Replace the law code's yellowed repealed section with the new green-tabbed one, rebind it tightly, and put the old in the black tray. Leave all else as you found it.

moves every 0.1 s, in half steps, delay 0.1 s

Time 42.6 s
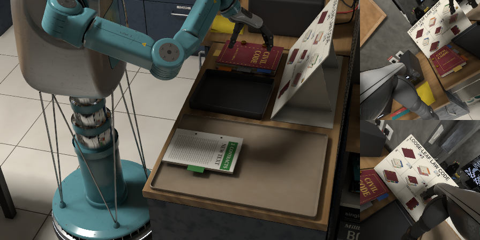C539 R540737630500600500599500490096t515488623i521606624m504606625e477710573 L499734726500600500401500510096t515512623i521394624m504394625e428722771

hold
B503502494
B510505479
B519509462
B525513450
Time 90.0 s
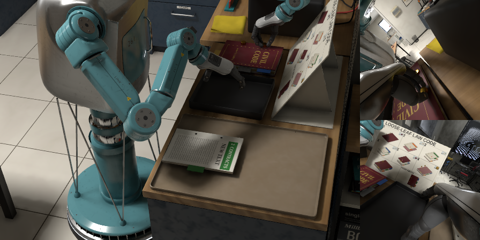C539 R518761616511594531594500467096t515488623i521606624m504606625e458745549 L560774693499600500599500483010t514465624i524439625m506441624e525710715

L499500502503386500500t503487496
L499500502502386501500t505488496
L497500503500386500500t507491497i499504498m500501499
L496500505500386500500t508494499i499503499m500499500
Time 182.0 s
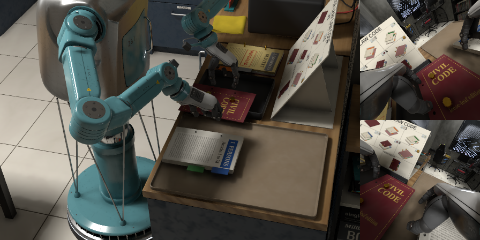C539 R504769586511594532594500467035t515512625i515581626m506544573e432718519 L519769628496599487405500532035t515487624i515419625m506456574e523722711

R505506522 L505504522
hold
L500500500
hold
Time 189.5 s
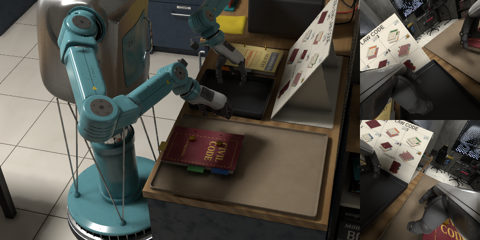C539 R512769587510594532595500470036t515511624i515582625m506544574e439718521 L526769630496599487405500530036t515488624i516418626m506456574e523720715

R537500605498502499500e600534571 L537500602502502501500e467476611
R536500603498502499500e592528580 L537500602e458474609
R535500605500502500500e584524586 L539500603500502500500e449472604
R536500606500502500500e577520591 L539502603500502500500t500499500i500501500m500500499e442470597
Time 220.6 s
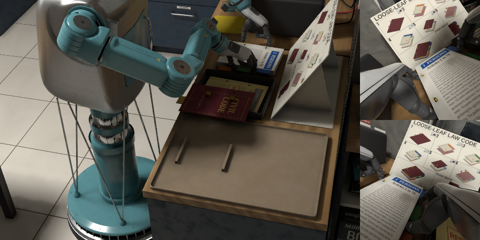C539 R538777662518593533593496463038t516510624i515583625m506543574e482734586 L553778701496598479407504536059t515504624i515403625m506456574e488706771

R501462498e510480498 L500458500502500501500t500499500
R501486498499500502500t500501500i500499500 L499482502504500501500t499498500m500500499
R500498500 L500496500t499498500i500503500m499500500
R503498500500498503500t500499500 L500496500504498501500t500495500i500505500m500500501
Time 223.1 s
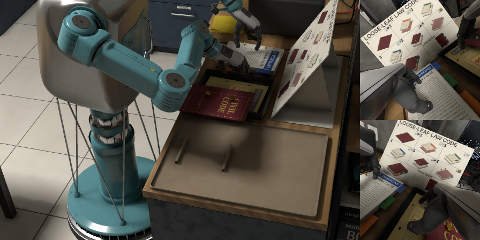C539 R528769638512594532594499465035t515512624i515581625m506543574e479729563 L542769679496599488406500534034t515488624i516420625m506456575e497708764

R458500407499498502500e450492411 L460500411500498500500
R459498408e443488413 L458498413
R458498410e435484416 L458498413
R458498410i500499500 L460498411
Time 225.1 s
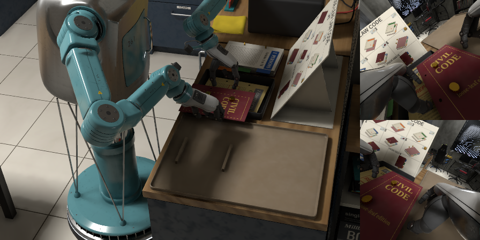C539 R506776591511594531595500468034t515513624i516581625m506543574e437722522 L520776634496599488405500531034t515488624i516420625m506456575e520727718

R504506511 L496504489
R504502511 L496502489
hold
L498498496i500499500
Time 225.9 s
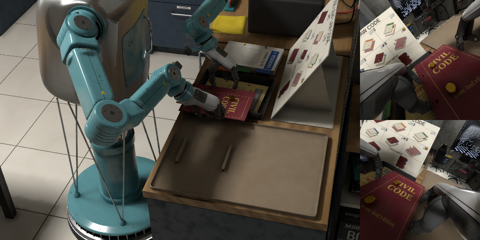C539 R506776593511594531595500468034t514513624i515581625m506543574e439723523 L519776632496599488405500531035t513487624i515419625m506456575e520728716

R500474506 L498474499t504500500
R502476504t503500500 L500476497i501500501
R500484503 L500484497
Rt504500500
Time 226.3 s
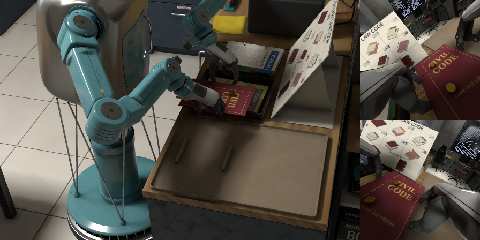C539 R506771593511594531595500468034t514513624i515581625m506543574e440721523 L519771632496599488405500531035t514487624i515419626m506456575e520726716

Ri500499501 Lt505500500
hold
R502498507 L500498500
R510498522 L508498515e503488518
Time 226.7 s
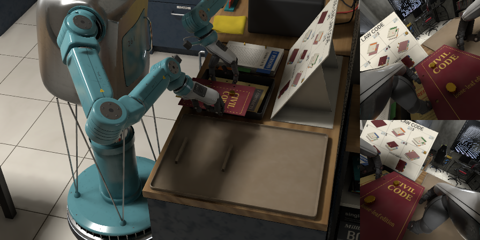C539 R506771593511594531595500468034t514513624i515581626m506543574e440721522 L519771632496599488405500531035t514487624i515419626m506456575e521726716

R519498542t505500501i501500500 L517498535i500500499
R528498566e570520544 L528498557
R537498583e585524561 L535498576
R539498593500502500500e589526572 L539498585500502500500
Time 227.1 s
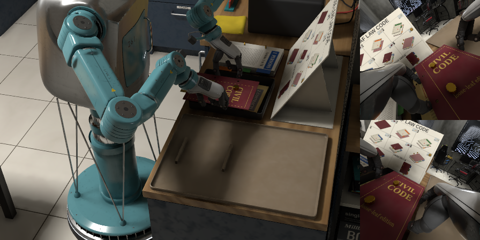C539 R511771602511594531595500468034t514513625i515581626m506543574e448724527 L524771642496599488405500532035t515487624i515419625m506456575e520723725

R539500596i501500499e584524581 L542498587t505500501
R542500596501502498500t505500500e575520584 L542498587497502500500i501500500
R542498596e568516586 L542498587497502500500
R542498596e562512588 L539500588t505499500
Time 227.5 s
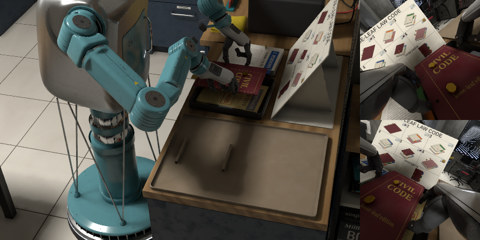C539 R520771621511595531594500467034t515513625i515581625m506543574e465729543 L533771660496599488406500533035t515488625i515419625m506456575e512716746

R542498596501502498500e553510592 L540498586500502500500
R541498594e548506595 L542498587
R539498596e541502594 L542498587t505500500
R541498594501502498500e534498596 L540498586i500500501
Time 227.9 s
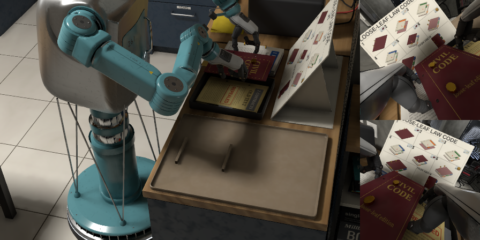C539 R528772640511595531594500466034t515512625i515581625m506543574e477731561 L542771680496599488406500534034t515487625i515419625m506456575e501710761

R541498592t505501499e527496596 L538498582497502500500
R534500578i500500501e518496581 L533502570
R525504563e510498566 L526506553i501501500
R518510547e504500551 L519512537
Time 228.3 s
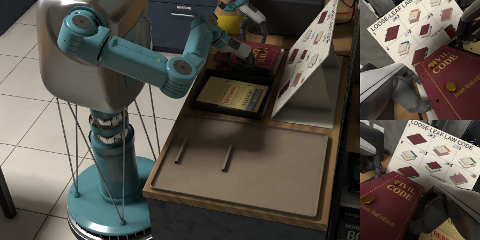C539 R536772657511595530594500465034t515513624i515581626m506543574e483730580 L550772696495599488406500535034t515487625i515419626m506456575e491705769

R514514536t506500501 L512516526500500500500t505501500
R508510522 L505510512
L502502501
hold
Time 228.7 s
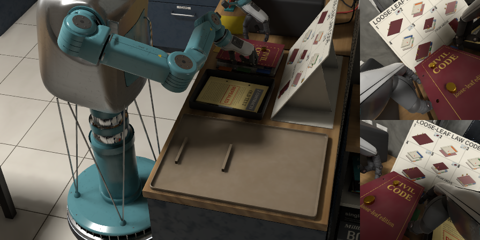C539 R539775662511595531594500465034t515512624i515581626m506543574e484731587 L553774702495599488406500535035t515488624i515419626m506456575e489704770

Ri500500499
hold
R502502504501502498500 L500502494498502499500
R500506503500504497500 L500506494t505500500
R499508504 L500508494498502499500
R499508504 L498506493
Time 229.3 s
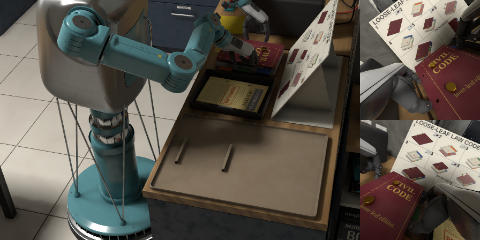C539 R539775662513594530593499464035t515512624i515581625m506543574e483731588 L553775702496599488407500536035t515487624i515419626m506456575e489705770

Rt505502500 L498504493
R502500504i500500501 Li500500499
Rt506502500
hold
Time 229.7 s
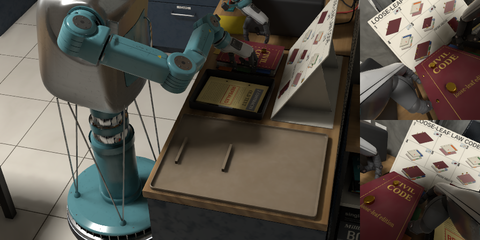C539 R539777662513595530593499464034t515513624i515581625m506543574e483732588 L553776701496599488407501536035t515487624i515419625m506456575e489705770

hold
R499500504 L497502495
R499502504 L497504495497500500500t504500500
R500504506 L498506496
R502504504i501500499 L498506496498500499500i501501501
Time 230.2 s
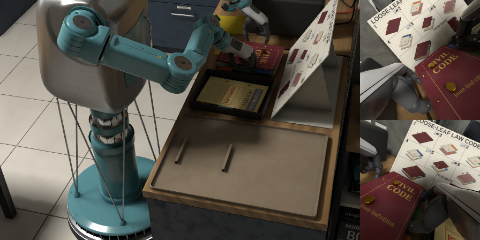C539 R538777662513595530593499464034t515513624i515581626m506543574e483732588 L553777701496599488407501536035t515487624i515419625m506456575e489705770

hold
R500500503 L498500493
hold
hold
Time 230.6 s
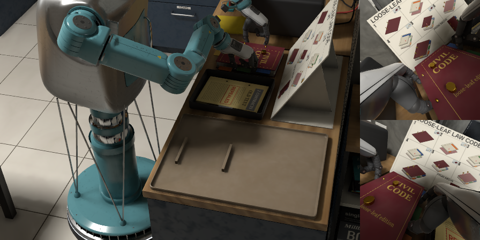C539 R539778662513595530593499464034t515513624i515581625m506543574e483732588 L553778701497599487407501536034t515487624i515419626m506456575e489705770

R497498500t506500500i500502500 L500498500t504501500i501499500
R498498496t506499500 L500498503t504502500i501498500
R498500493 L502498504
R498498493 L503498505
R498494496i500500501 L503494505
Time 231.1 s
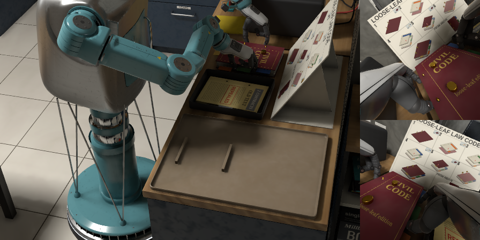C539 R538778661513594530593499464036t518512624i515583625m506543574e483733587 L554778702497599487407502536036t517488624i516418626m506456575e489705770

R498488499t500499500 L500488503t500501500i499500500
R498480499498500499500t498499500 L499478502t497500500
R498470496t496499500i500499500 L500472503
R498466487t496500500 L502478501
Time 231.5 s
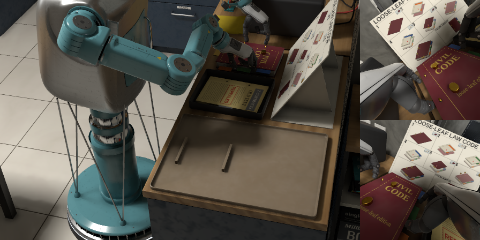C539 R538775661514594530593498464036t520511624i515583626m506543574e483732586 L554775703497599487407502536037t518489624i515418626m506456575e488704771

R491466477t497500500e506482474 L500488497t499500500
R482466453e503484450 L498492496
R470468433500500503500e494490427 L498492496
R461474415e483496412 L498488496
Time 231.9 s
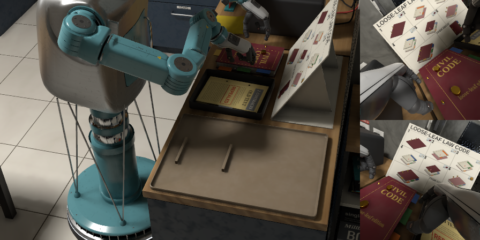C539 R535768655514594530593498463036t516511624i515582626m506543574e484729580 L554772703497599487407502536037t516489624i515418626m506456575e487704771

R457482409e472498406 L498486496
R455488407502498501500e466496404 L498486496
R455490407e458494404 L498488496
R457490409500498503500e453492410 L498488496
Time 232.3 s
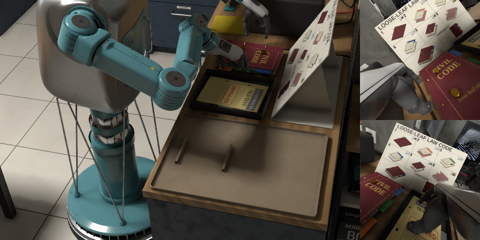C539 R527763637513594531593499464036t515511624i515582626m506543574e478728560 L553769702497599487407502536037t516489624i515418626m506456575e487703771

R459488416e449490418 L498488496
R467492433e456490437 L497492497
R477494452e466490456 L498496499
R489498475 L500498500
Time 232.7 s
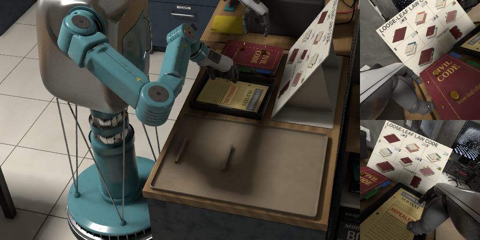C539 R518761620512594531594499465036t515511624i515582626m506543574e468726543 L553767701497599487407502536037t516489624i515418626m506456575e487703772

hold
R500500500
hold
hold
Lt499502501i501496501m500500504
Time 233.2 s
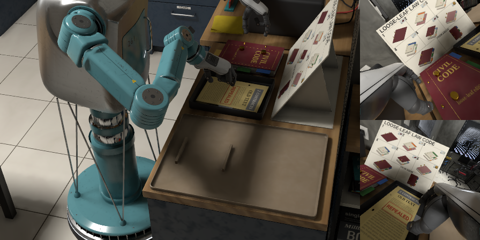C539 R516761616512594531594500465036t515511624i515582626m506543574e466725541 L553766701497599487407502536037t516489624i515418626m506456575e487703772

Lt499509501i503489501m499496522
Lt500517500i506482500m499473543
Lt500519498i506482498m500448543
Lt500514498i506489498m501445526
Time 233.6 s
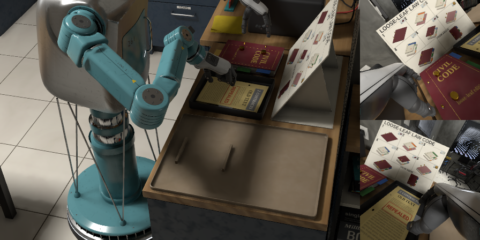C539 R516761616512594531594500465036t515511624i515582626m506543574e466725541 L553766701497599487407502536064t515502625i519402626m505443610e487703772

Lm501465506
Lm501483500
Li500499500
hold
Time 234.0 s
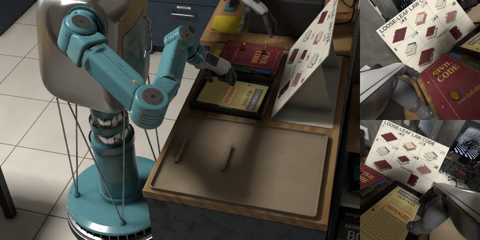C539 R516761616512594531594500465036t515511624i515582626m506543574e466725541 L553767701497599487407502536096t515512623i524395624m506395625e487703772

hold
L501502493500510500500t500493502i500503501m500503500
L503502487501518498500t500491502i500505501m500508500
L504502485503520497500t500492501i500504500m500505500
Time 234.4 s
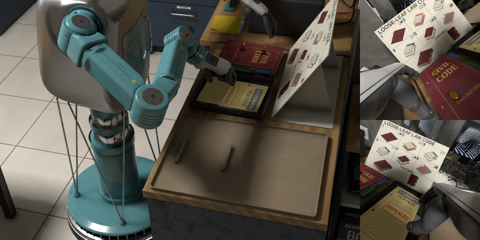C539 R516761616512594531594500465036t515511624i515582626m506543574e466725541 L553767700496599487409502540096t515509624i523397625m506396625e487703771

L504502485503522497500t500495500i500504500m500505500
L504502485501522498500t500497500i501504499m500505500
L504502485501522498500t500496500i501503498
L503502484503522497500t500496500i500494498m500505500
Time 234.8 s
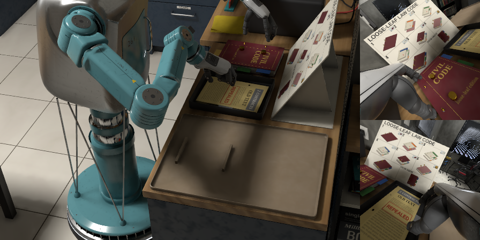C539 R516761616512594531594500465036t515511624i515582626m506543574e466725541 L554767697496599489416502554082t515502625i524407627m506403625e490703770

L503502484503520497500t500496500i500488498m500505500
L504502485501520498500t500497500m500505500
L504502485501522498500t500497500m500505500
L504502485503522497500t500497500m500505500
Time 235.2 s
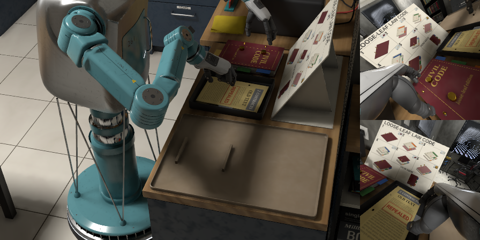C539 R516761616512594531594500465036t515511624i515582626m506543574e466725541 L555768694496600492426503567079t515497625i524396625m506409625e492704768

L504500485503520497500t500497500m500505500
L503500484503520500500t500497500m500505500
L504502485503522500500t500494500m500505500
L504502485503522497500t500492500m500505500
